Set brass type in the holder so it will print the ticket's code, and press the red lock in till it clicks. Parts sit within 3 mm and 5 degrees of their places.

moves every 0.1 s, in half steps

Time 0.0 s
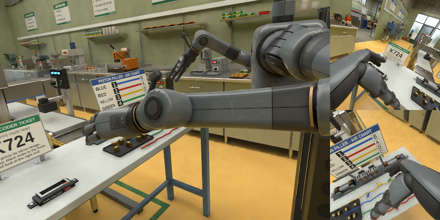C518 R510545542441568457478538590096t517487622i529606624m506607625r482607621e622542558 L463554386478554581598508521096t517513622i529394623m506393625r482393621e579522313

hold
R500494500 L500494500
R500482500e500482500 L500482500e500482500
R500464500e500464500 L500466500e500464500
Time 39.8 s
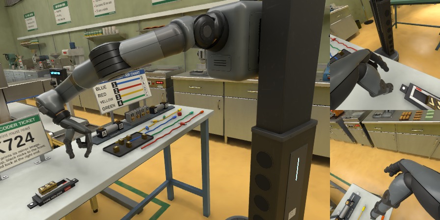C518 R577526597427568504540538583096t517487622i529606623m506607625r482607621e675524537 L419593430502591459406488469019t517478623i526429625m506456575r487460567e463514405

L552502589502438499500e505498491
L552506589504438501500
L548510586506438502500
L548514580508442502500
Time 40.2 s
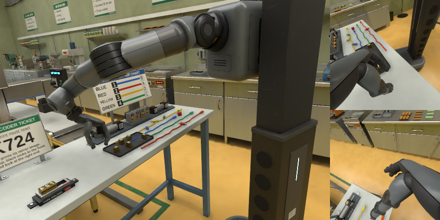C518 R577526597427568504540538583096t517487622i529606623m506607625r482607621e675524537 L430594450519592466430489430019t517478623i526429625m506456575r487460567e464514402

L541516568506452502500
L529518550504464501500
L518518532504476501500
L510516515504488501500
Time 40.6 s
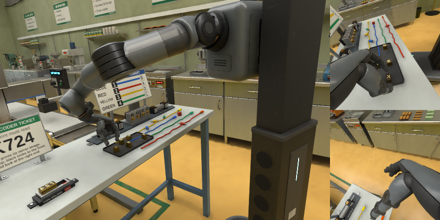C518 R577526597427568504540538583096t517487622i529606623m506607625r482607621e675524537 L437598462527593475453490412019t517478623i526429625m506456575r487460567e466514399

L503512505
hold
hold
hold
L503504503
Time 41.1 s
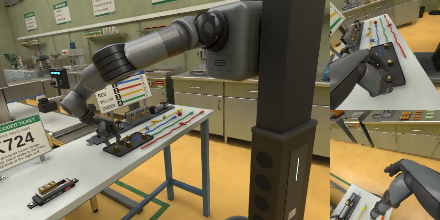C518 R577526597427568504540538583096t517487622i529606623m506607625r482607621e675524537 L438599463527593476454491412019t517478623i526429625m506456575r487460567e467515398

L505508505
L506514508
L506520508
L505524505
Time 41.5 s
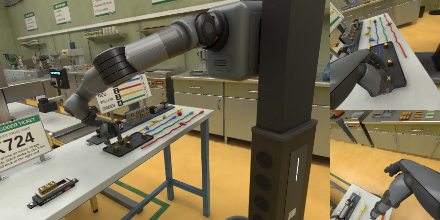C518 R577526597427568504540538583096t517487622i529606623m506607625r482607621e675524537 L439602464527593476454491412019t517478623i526429625m506456575r487460567e467518399

L503522503t500498500i500502500
L502518501t500492500i499508500
L501510498t500499500i500501500
L501504498t500494499i499506499m500500499r500500499
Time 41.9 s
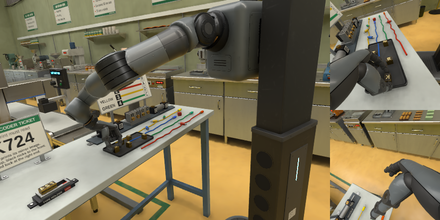C518 R577526597427568504540538583096t517487622i529606623m506607625r482607621e675524537 L439606465527593476454491412012t517474623i525434625m506456575r487460567e467520400

Lt500498500i500503500m500500501r500500501
L500500500t500497500m500500501r500500501
Lt500498501i500503501
Lt500501500i500501500
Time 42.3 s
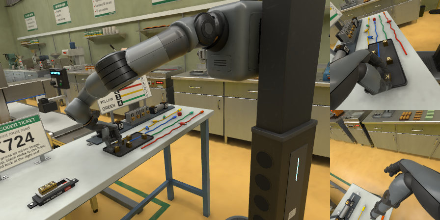C518 R577526597427568504540538583096t517487622i529606623m506607625r482607621e675524537 L439606465527593476454491412009t517472624i525437625m506456576r487460567e467520400

Lt500495499i499506498m500500498r500500498
Lt501489497i499511496m500501497r500500497
L500496500t502485496i499514495
L500490500500498500500m500500497r500500497
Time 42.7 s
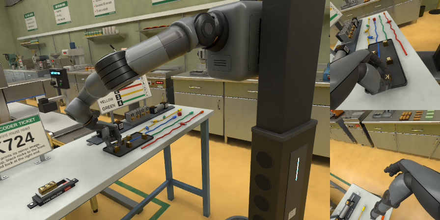C518 R577526597427568504540538583096t517487622i529606623m506607625r482607621e675524537 L439606465527593476454491412006t516470623i525439624m506457573r487460565e467520400

L500478500t502485496i499514495m500500497r500500497
L498470499m500500497r500500497e496472493
L495462495500496500500m500500497r500500497
L491458487500490500500t504486496m500500497r500500497
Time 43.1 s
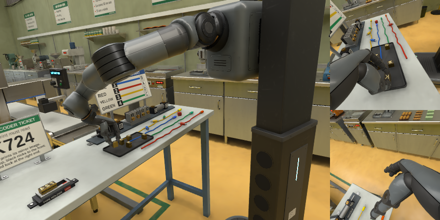C518 R577526597427568504540538583096t517487622i529606623m506607625r482607621e675524537 L439599464528593477457491410005t515470623i525439624m506457569r487460561e467515398

L485460473500478500500
L478468460500468500500m500500497r500499497
L469478448498458499500
L462484435500448500500
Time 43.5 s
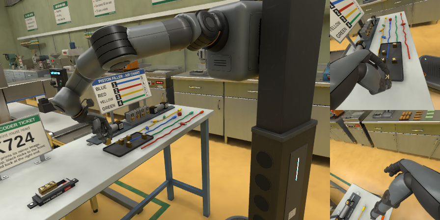C518 R577526597427568504540538583096t517487622i529606623m506607625r482607621e675524537 L433593455533593485483490402006t516470623i525439624m506457566r487459558e469505391

L458488428500442500500m500499498r500499499
L457490425500440500500e529466463
L457494423500438500500e534478462
L457498423500438500500e547504453
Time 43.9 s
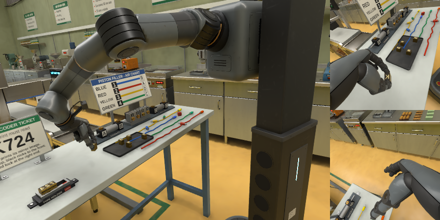C518 R577526597427568504540538583096t517487622i529606623m506607625r482607621e675524537 L423591439536593502529491405006t516470623i525439624m506456564r487458557e477497382

L459500424500440500500e558530448
L461502425498440499500e561538453
L462504423498438499500e559538461
L461506425500440500500e554538470
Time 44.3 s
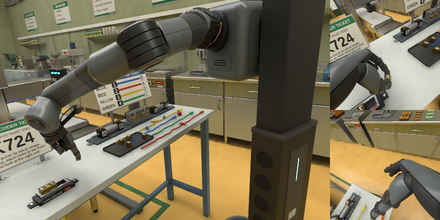C518 R577526596427568504540538584096t517487622i529606623m506607625r482607621e675524537 L414591422532593518569490429006t516470623i525439624m506456564r487458557e489505372

L463510427500442500500e550542477
L467514434499444502500e544542483
L472518446498452501500e534536491
L479522459498464499500e523532498
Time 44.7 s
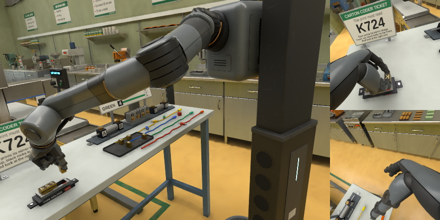C518 R577526596427568504540538584096t517487622i529606623m506607625r482607621e674524537 L407594408522593529592490461006t516470623i525439624m506456564r487458557e499513369

L485524473500476500500
L490524483499484502500
L496518493
L500512500
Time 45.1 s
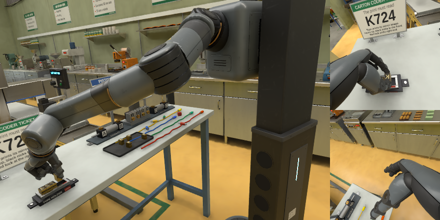C518 R577526596427568504540538583096t517487622i529606623m506607625r482607621e675524537 L405598405519593531595491470006t516470623i525439624m506456564r487458557e500517369

hold
hold
L500500500
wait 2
L499500498501498498500
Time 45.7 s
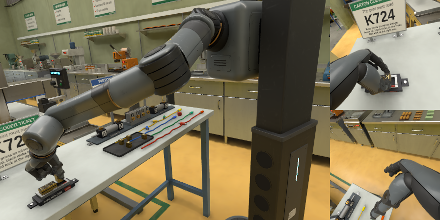C518 R577526596427568504540538583096t517487622i529606623m506607625r482607621e675524537 L405599405519593531595491470006t516470623i525439624m506456564r487458557e500518370

L497502495
L495506495499498498500t505485496m500499499r500499499
L495508495
L497508495
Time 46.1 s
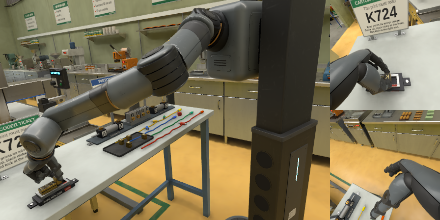C518 R577526597427568504540538583096t517487622i529606623m506607625r482607621e675524537 L404601404520593531595489471007t517470623i525438624m506455563r486457556e499518370

L499508498
L500510500
L500510500
L501510498500502500500
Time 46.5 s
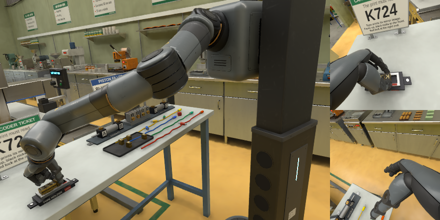C518 R577526597427568504540538583096t517487622i529606623m506607625r482607621e675524537 L404603404520593531595489471007t517470623i525438624m506455563r486457556e499520371

L499508498t502489497i499511497
L500504500t501496499i500504499
Lt500501500i500499500
Lt500501500i500498500
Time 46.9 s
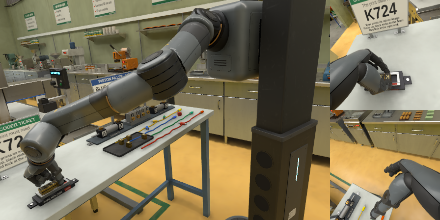C518 R578526597427568504540538583096t517487622i529606623m506607625r482607621e675524537 L404603404520593531595489471009t517472624i525437625m506455563r486457556e498521371

Lt500502500i500498500
Lt500502500i500497500
Lt501505500i501493500m500501502r500501502
Lt500505500i501492500m500501505r500501505
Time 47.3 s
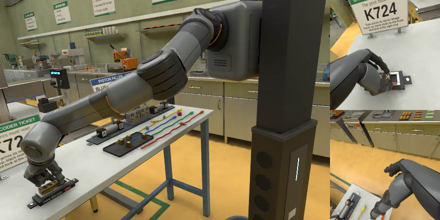C518 R577526597427568504540538583096t517487622i529606623m506607625r482607621e675524537 L404604404520593531595489471014t517475624i525433624m506455564r486457557e498521371

Li501491501m500500506r500501506
Li500497500m500500506r500501505
Lm500500506r500501505
Li500502500m500501505r500501504
